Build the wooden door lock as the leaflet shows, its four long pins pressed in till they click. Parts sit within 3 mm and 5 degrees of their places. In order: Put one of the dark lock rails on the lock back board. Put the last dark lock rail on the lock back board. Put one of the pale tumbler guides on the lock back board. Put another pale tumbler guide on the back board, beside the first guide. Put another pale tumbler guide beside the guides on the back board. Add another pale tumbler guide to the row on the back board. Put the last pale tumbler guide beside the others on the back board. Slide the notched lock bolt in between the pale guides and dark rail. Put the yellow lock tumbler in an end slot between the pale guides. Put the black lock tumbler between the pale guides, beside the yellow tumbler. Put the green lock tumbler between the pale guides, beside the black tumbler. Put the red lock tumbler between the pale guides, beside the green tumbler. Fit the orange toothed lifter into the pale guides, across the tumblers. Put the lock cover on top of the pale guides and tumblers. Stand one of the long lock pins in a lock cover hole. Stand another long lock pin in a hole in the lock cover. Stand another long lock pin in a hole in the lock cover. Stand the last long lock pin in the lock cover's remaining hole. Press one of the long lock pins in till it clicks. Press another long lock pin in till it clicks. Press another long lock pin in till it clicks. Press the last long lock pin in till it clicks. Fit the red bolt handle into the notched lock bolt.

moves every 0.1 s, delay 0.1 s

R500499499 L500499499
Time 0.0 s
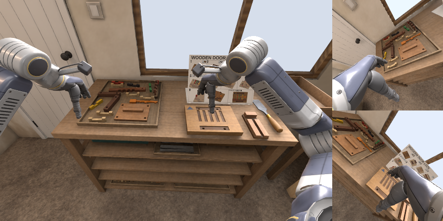C540 R542577363500600500484500599096t515488623i521606624m504606625r487607622l472604602e605568304 L429576355500600500517500401096t515512623i521394624m504394625r487393622l472396602e392569279 E490540

Lm500502500
Li498500500m500519499r500511501l500502501
Li496500500m500544485r500542494l502524507
Li495500500m501556462r502564467l506554496
Lm502543456r503553448l507562468
Li498500500m502519467r502525453l504539454
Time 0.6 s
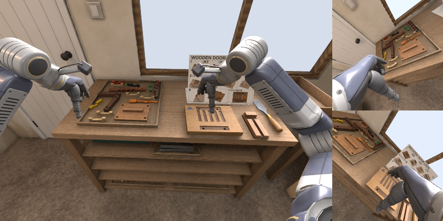C540 R542577363500600500484500599096t515488623i521606624m504606625r487607622l472604602e605568304 L429575355500600500517500401076t515512623i517395624m505446601r488448604l476435606e392569280 E490540

Lm501505486r501504475l502513464
Lm501501493
Lm500500496r500499497
Lr500500498l501500498 B502499499
B509495496
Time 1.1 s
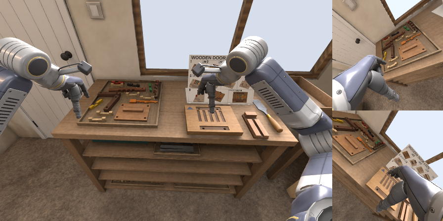C540 R542577363500600500484500599096t515488623i521606624m504606625r487607622l472604602e605568304 L429575355500600500517500401072t515512623i516395624m506456575r490460567l479461563e392569279 E490540

Lm500500499l500500498 B518490492
R502502502 Ll500500498 B527486487
B535482483
B542478481
Ll500500499 B546474479
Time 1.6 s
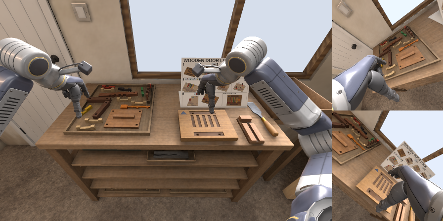C540 R542577363500600500484500599096t515488623i521606624m504606625r487607622l472604602e604568303 L429576356500600500517500401072t515512623i516395624m506456574r490460566l479461560e391569277 E490540

B549472477
B552472475
B553472475
B552472475
B549473477
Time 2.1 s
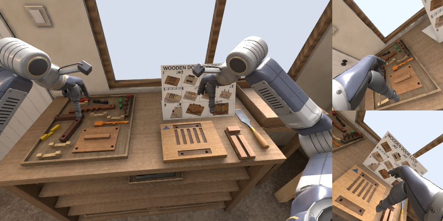C540 R542577363500600500484500599096t515488623i521606624m504606625r487607622l472604602e603568302 L429576355500600500517500401072t515512623i516395624m506456574r490460566l478461560e390569275 E490540

B545475478
B540478481
B534482484
B527486488
B518490491
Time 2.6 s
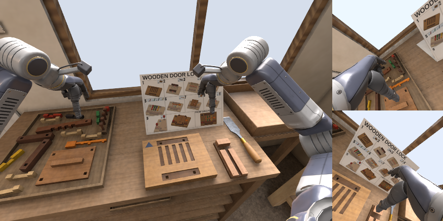C540 R542578362500600500484500599096t515488623i521606624m504606625r487607622l472604602e604568302 L429575355500600500517500401072t515512623i516395624m506456574r490460566l478461560e390568276 E490540

B509495496
hold
hold
hold
hold
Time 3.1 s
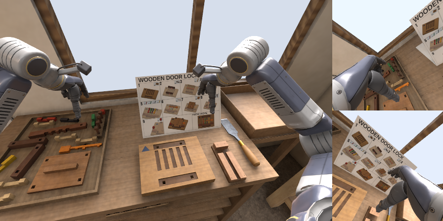C540 R543577362500600500484500599096t515488623i521606624m504606625r487607622l472604602e605568305 L429575355500600500517500401072t515512623i516395624m506456574r490460566l478461560e392569280 E490540

hold
hold
hold
hold
hold
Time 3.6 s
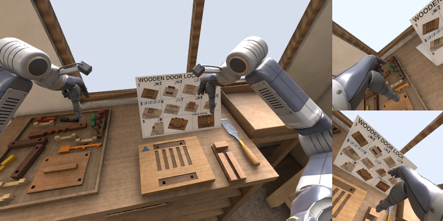C540 R542577363500600500484500599096t515488623i521606624m504606625r487607622l472604602e605568304 L429576355500600500517500401072t515512623i516395624m506456574r490460566l478461560e392569279 E490540

hold
hold
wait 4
L492500496500498500500t500492501i500508501
L482500493500496500500t500488501i500511501
L469500489500491500500t500487501i500512501
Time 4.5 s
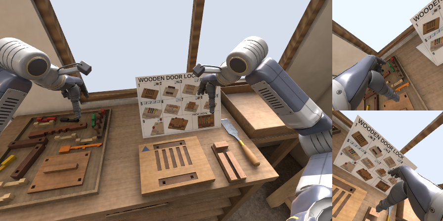C540 R542577363500600500484500599096t515488623i521606624m504606625r487607622l472604602e605568304 L428576355500600500518500402069t515511623i516396624m506456574r490460566l478461560e391569279 E490540

L459501486501487500500t500487500i500513500
L450503484501482500500t500487500i500514500e486503477
L445506482500477500500t500487500i500513500e486502475
L443509481500473501500t500487500i500513500e489504477
L444513481500471501500t500489500i500510500e492507480
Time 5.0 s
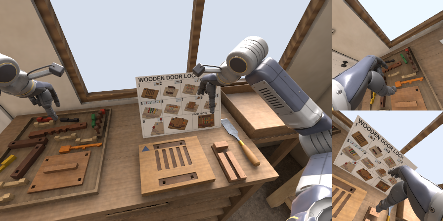C540 R542577363500600500484500599096t515488623i521606624m504606625r487607622l472604602e605568304 L404577348500600501545500411038t515490624i516418625m506456574r490460566l478461560e385571268 E490540

L446519482501470501500t500492500i500505500e494509482
L448525483501469501500t500499500i500503500e497513485
L452532485500469501500t500498500i499502500e499514488
L457539486500470501500t500493499i500509499m500500499r500499499
L464546488500472501500t500498500i500501500m500500501r500499500
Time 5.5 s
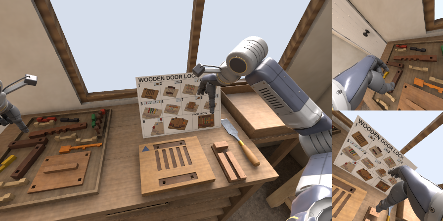C540 R542577363500600500484500599096t515488623i521606624m504606625r487607622l472604602e605568304 L375589339499600501586501449023t515480624i516428625m506456574r490460566l478461560e382577258 E490540

L473550491500475501500t501491498i501509498m500500499r500500499l501500499
L483549494500480501500t500502500i500496500m500500501r500500501l501500500e508520501
L490545496500484501500e508517502
L495537497500489501500e508515503
L499529498500493501500i499498501e507512502
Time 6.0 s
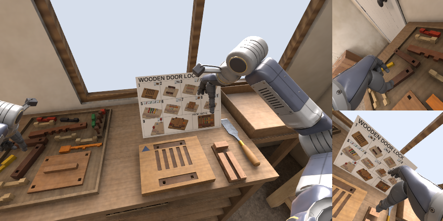C540 R542577363500600500484500599096t515488623i521606624m504606625r487607622l472604602e605568304 L361615335498600500600502490017t515475624i516430625m506456574r490460566l479461559e385588256 E490540

L500518499
L501509500500499500500
L501504499
hold
L500500499
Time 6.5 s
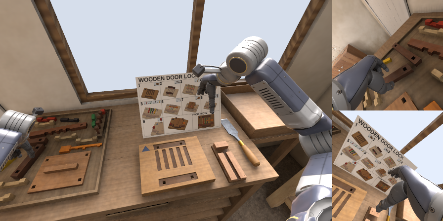C540 R542577363500600500484500599096t515488623i521606624m504606625r487607622l472604602e605568304 L361625335497600500600503497020t515477624i515428626m506456574r490460566l479461560e387592257 E490540

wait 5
L501498498
hold
hold
hold
L499505499
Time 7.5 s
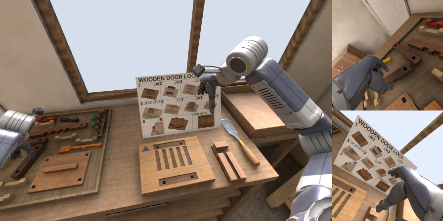C540 R542577363500600500484500599096t515488623i521606624m504606625r487607622l472604602e605568304 L361625334497600500600503497020t515477624i515428626m506456574r490460566l479461560e387593256 E490540

L498510498501499501500
L499511498
L501510498
L500506498
L500501499
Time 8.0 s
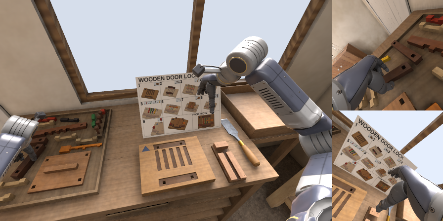C540 R542577363500600500484500599096t515488623i521606624m504606625r487607622l472604602e605568304 L360630334496600501600504498020t515477624i515428626m506456574r490460566l479461560e388595255 E490540

hold
hold
L500500499t500497501i500505500
Lt500496501i500506500
Lt500495500i500506499
L501500499t500494500i500507500
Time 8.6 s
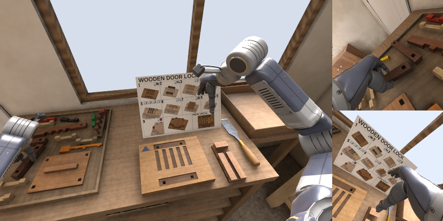C540 R542577363500600500484500599096t515488623i521606624m504606625r487607622l472604602e605568304 L360631334496600501600504498015t515475625i515432626m506456574r490460566l479461560e389595255 E490540

Lt500497500i500506500
Lt500497499i500503499
L501498499t500493498i501507498m500500498r500500498l500499498
L500491499t501489497i502509497m500500497r500500497l500500497
L501481500500501500500
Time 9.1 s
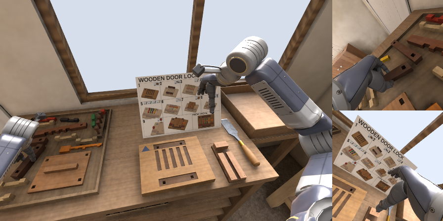C540 R542577363500600500484500599096t515488623i521606624m504606625r487607622l472604602e605568304 L360630334496600501600504498012t515473625i515435625m506456574r490460565l479461559e389595255 E490540

L505471500500503500500t501489497i502510497m500500497r500500497l501500497
L512466500500506500500m500500497r500500497e493486503
L528471502500512500500m500500497l501499498e495490501
L544479505500517500500m500500497r500500497l500500498e499496502
L555488507500522500500e502502502
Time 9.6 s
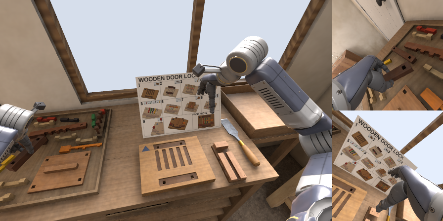C540 R543577363500600500484500599096t515488623i521606624m504606625r487607622l472604602e605568304 L369616335496600501599504484011t515472624i516435625m506456569r490460561l479460555e386590256 E490540

L561495507500526500500i501511497m500500497r500499497l500500498e503506501
L562498507500530500500e504506502
L562499507500532499500m500500497r500499498l500499498e504505503
L562499507500532499500e504504505
L562500507500532500500m500499498r499499498l500499499e505502509
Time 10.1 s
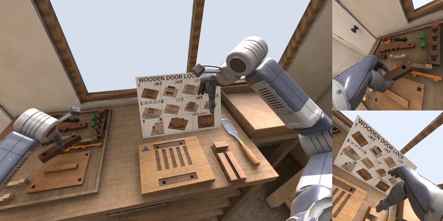C540 R542577363500600500484500599096t515488623i521606624m504606625r487607622l472604602e605568304 L402614339497600503577504436011t515472624i515435625m507456565r490459558l479460552e387593256 E490540

L561500507500531500500e506501512
L562499507500529499500e507500517
L561499507500526499500m500499499r500498499l500499499e509498522
L561499507500523499500e513497526
L561499507500517499500e518496532
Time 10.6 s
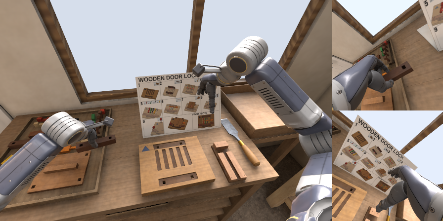C540 R542577363500600500484500599096t515488623i521606624m504606625r487607622l472604602e605568304 L436614343499600503532504405012t515472624i515435625m507455563r490457556l478459551e391593264 E490540

L561499507500511500500e524495538
L561499507e531494542
L562499507e537494542
L562499507e542493540
L561499507501500499500e545491536
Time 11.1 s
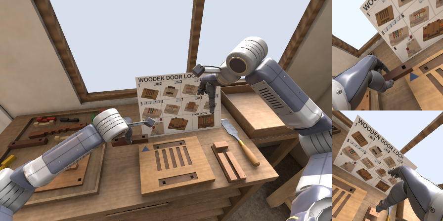C540 R542578363500600500484500599096t515488623i521606624m504606625r487607622l472604602e605568304 L470614348499600503519503402012t515472624i515435625m507454563r490457556l478458551e406590285 E490540

L561499507e548491531
L560500507e550490527
L555505506
L547510505
L531515503
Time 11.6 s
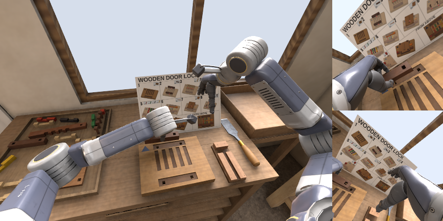C540 R542577363500600500484500599096t515488623i521606624m504606625r487607622l472604602e604568304 L502616352500600503519503402012t515472624i515435625m507454563r490457556l478458551e431585301 E490540

L515518500
L504515499
L500509499
L499504499
L499502499
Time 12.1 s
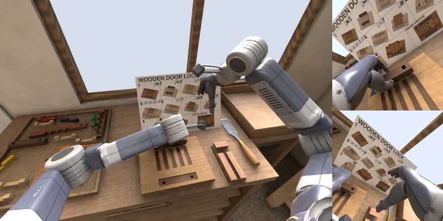C540 R542577363500600500484500599096t515488623i521606624m504606625r487607622l472604602e605568304 L508623352500600504519504402012t515472624i515435625m507454563r490457556l478458551e439588301 E490540

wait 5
L499499498
hold
hold
hold
L499499499t502490498
hold
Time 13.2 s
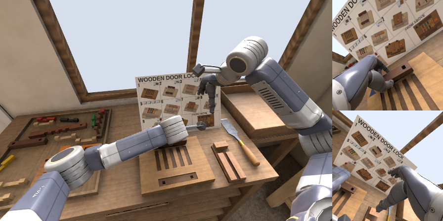C540 R542577363500600500484500599096t515488623i521606624m504606625r487607622l472604602e605568304 L508624352500600504519504402012t515472624i515435625m507454563r490457556l478458551e439589301 E490540

hold
hold
hold
L498501499
L496504498500499500500
L497505498
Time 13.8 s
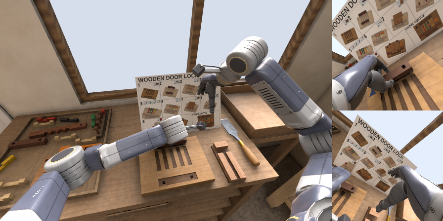C540 R542577363500600500484500599096t515488623i521606624m504606625r487607622l472604602e604568304 L508624352500600504519504402012t516472624i515435625m507454563r490457556l478458551e439589301 E490540

L498504499
L499503499e499498501
L499503499
hold
hold
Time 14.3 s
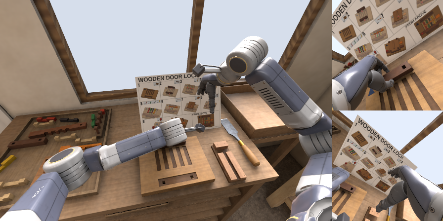C540 R542577363500600500484500599096t515488623i521606624m504606625r487607622l472604602e605568304 L507626352500600504520504402012t516472624i515435625m507454563r490457556l478458551e438589300 E490540

hold
L499501499t500495499i500505499
Lt500501500i500501500
Lt500502500i500498500
Lt500503500i500497500
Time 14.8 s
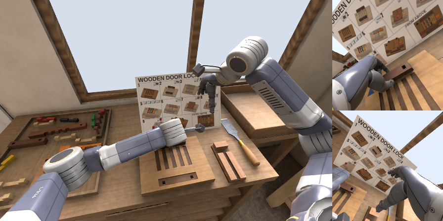C540 R542577363500600500484500599096t515488623i521606624m504606625r487607622l472604602e604568304 L507627352500600504520504402013t516473624i515435625m507454563r490457556l478458551e438589300 E490540

Lt500504500i500496500
hold
Lm500501505r500501502l500501501
Li500499500m500501506r500502506l501502505
Lt499500500i500499500m500500506r500502504l500502504
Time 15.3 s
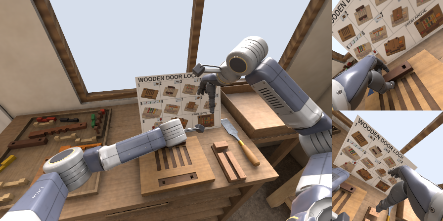C540 R542577363500600500484500599096t515488623i521606624m504606625r487607622l472604602e605568304 L507627352500600504520504402020t516477624i515430626m507455564r490457556l478458551e438589300 E490540

L500498499m500500506r500502507l501501506
L499495499m500500502
L499489499m500500502r500501505l501500504
L497482499m500500502r500500502l500500502
L487475499500500501500
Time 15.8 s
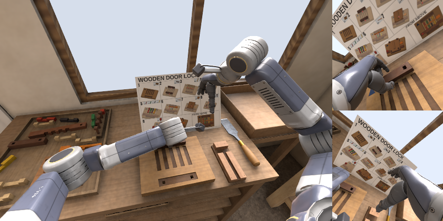C540 R542577363500600500484500599096t515488623i521606624m504606625r487607622l472604602e605568304 L507625352500600504520504402020t515477624i515429626m507455571r490460565l479461558e438588301 E490540

L473471499500500502500r500500501
L456478499m500501501e466492494
L442487501499500502500e456497487
L435495501499500503500m500501501e452502480
L434499500499500503500e454504475
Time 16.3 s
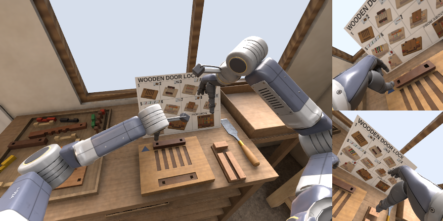C540 R542577363500600500484500599096t515488623i521606624m504606625r487607622l472604602e604568304 L489614353497600503520504402020t515477624i515429626m507456573r490460566l478461559e424585299 E490540

L434500500499500503500e457503472
L434499500499500504500e460502470
L435499500499500504500e464501469
L435500500499500504500e468500468
L435500500499500504500e472499468
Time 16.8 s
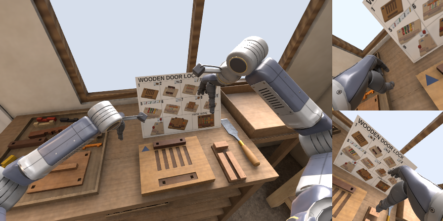C540 R542577363500600500484500599096t515488623i521606624m504606625r487607622l472604602e605568304 L453613354491600502519503402019t515477624i515429626m507457574r490460566l478461559e401586283 E490540

L435500500499500504500e475498468
L435499501500500505500e479497470
L435499501500500505500e482496472
L435499500499500504500e485496475
L434500500499500504500e488496478
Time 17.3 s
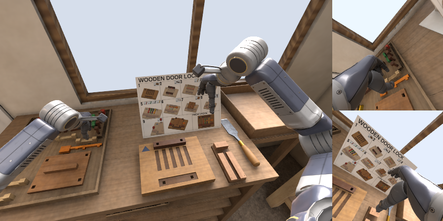C540 R542578363500600500484500599096t515488623i521606624m504606625r487607622l472604602e605568304 L417613355483599500519503402019t515477624i515429626m507457574r490460566l478461559e388585266 E490540

L435500501499500504500e490495481
L435499501500500504500e492494485
L435499500500500504500e494494490
L436499500500500504500e495493493
L436500501500500504500e496491497
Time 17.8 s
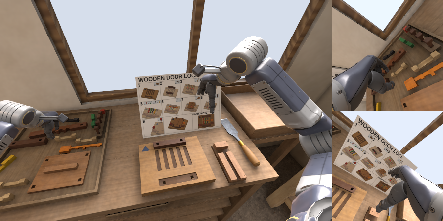C540 R542577363500600500484500599096t515488623i521606624m504606625r487607622l472604602e605568304 L381613355476597498518503402019t515477624i515429626m507457574r490460566l478461559e383582256 E490540

L436501500500500503500
L441508500500500503500
L450516500
L469521500500500502500
L486522500
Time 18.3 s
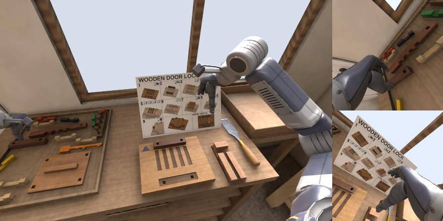C540 R543577363500600500484500599096t515488623i521606624m504606625r487607622l472604602e605568304 L347617356472596497518503402019t515477624i515429626m507457574r490460566l478461559e382580256 E490540

L497517500
L501509499
L502504499
L501502499
hold
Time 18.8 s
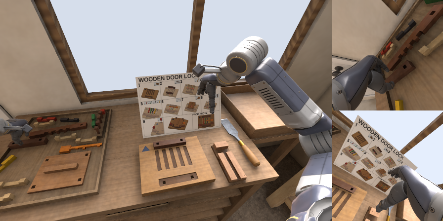C540 R542577363500600500484500599096t515488623i521606624m504606625r487607622l472604602e605568304 L343625356470595497518503402019t515477624i515429626m507457574r490460566l478461559e383583257 E490540

hold
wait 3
L502499500
L503499500
hold
hold
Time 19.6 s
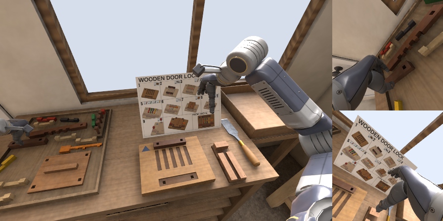C540 R543577363500600500484500599096t515488623i521606624m504606625r487607622l472604602e605568304 L344625357470595498518503402019t515477624i515429626m507457574r490460566l478461559e384583257 E490540

hold
L500505499e500499501
L500510499
L500511500
L501510500
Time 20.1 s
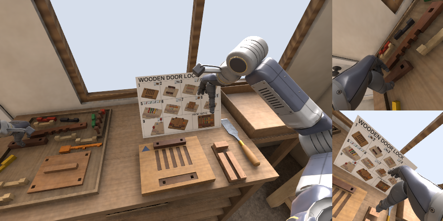C540 R542577363500600500484500599096t515488623i521606624m504606625r487607622l472604602e605568304 L344628357470595497518503402019t515477624i515429626m507457574r490460566l478461559e384583257 E490540

hold
L501501499
hold
L501499499
Lt500495500i500505500
L501499499i500506500
L501500499t500495500i500506500
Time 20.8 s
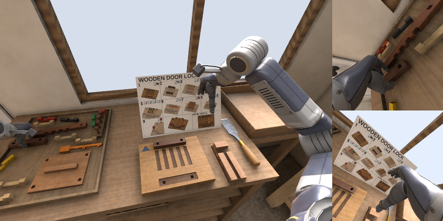C540 R543577363500600500484500599096t515488623i521606624m504606625r487607622l472604602e605568304 L344631357470595497518503402018t515477624i515430626m507457574r490460566l478461559e384585257 E490540

Lt500495500i500506500
Lt500498499i500504499
Lt501493498i501507498m500500498r500500498l501500499
Lt501490497i501511496m500500497r500500497l501500497
Li501510497m500500497
Lt501489497m500500497r500500497
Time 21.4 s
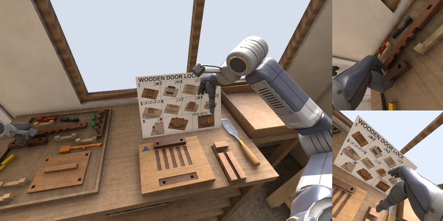C540 R542577363500600500484500599096t515488623i521606624m504606625r487607622l472604602e605568304 L344631357470595497518503402012t515473624i515435625m507457573r490460565l479461558e384585257 E490540

L501494499m500500497r500500497l500500498
L501484499500501500500m500500497l500500498
L507474498500504500500t501490498m500500497r500500497l500499498
L517467495500509500500
L532469490500514500500m500500497r500499497l500499498e493494483
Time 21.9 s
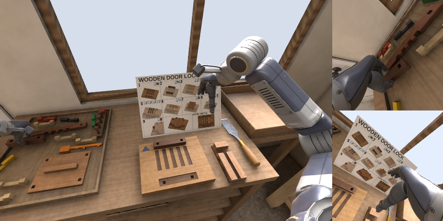C540 R543577363500600500484500599096t515488623i521606624m504606625r487607622l472604602e605568304 L345625357470596498516503401011t515472624i515435625m507457568r490460561l479460554e383583257 E490540

L549477486500519500500e494500477
L559487483500524500500m500500497r500499498l500499498
L563495482500527500500
L564498482500530499500m500499498r499499498l500499498
L565500482499533499500e502509488
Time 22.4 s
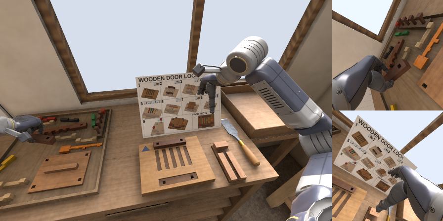C540 R543577363500600500484500599096t515488623i521606624m504606625r487607622l472604602e605568305 L371615350471595510478503403012t515472624i515435625m507456564r490459558l478459552e381585245 E490540

L564500482499535500500e502506493
L564500482500537499500r500498499e503507499
L563500482500538499500e504507506
L563500483499539499500e504505513
L563500484499540499500e504502519
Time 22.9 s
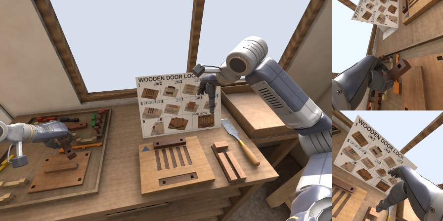C540 R542577363500600500484500599096t515488623i521606624m504606625r487607622l472604602e605568305 L405615341483595525423503437012t515472624i515435625m507456563r490457556l478458550e383590242 E490540

L562500484500540499500e504499524
L561500484500540500500
L561499484500540500500
L561499484499539499500
L562499484499539499500e516493545
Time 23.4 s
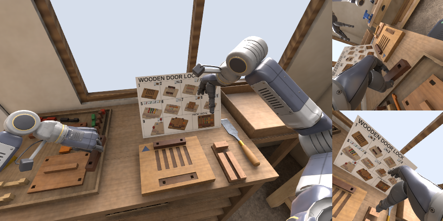C540 R542577363500600500484500599096t515488623i521606624m504606625r487607622l472604602e605568304 L439615332504595530400502507012t515472624i515435625m507456563r490457555l478458550e386590255 E490540

L562499484500538500500e520490547
L562500484500537500500e527491549
L562500485500535500500e533492549
L563499485500533500500e540492548
L563499484500530500500e546491545
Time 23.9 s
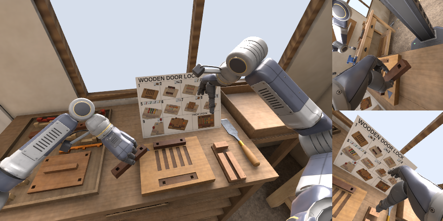C540 R542578363500600500484500599096t515488623i521606624m504606625r487607622l472604602e605568304 L474615324523595520429502570012t515472624i515435625m507456563r490457555l478458550e398586280 E490540

L563499484500528499500e551490541
L560501485500525499500e553490535
L556504486500521500500
L544510488500515500500
L527516492500510500500
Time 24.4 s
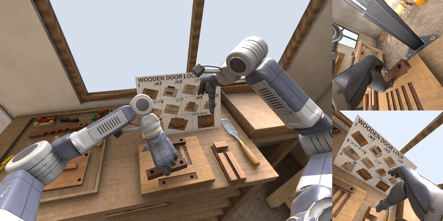C540 R542577363500600500484500599096t515488623i521606624m504606625r487607622l472604602e605568304 L507616315529596505472503596012t515472624i515435625m507456563r490457555l478458550e426581300 E490540

L511517496500505499500
L502512498
L499506499501500499500t500490497
L499503499501500500500
hold
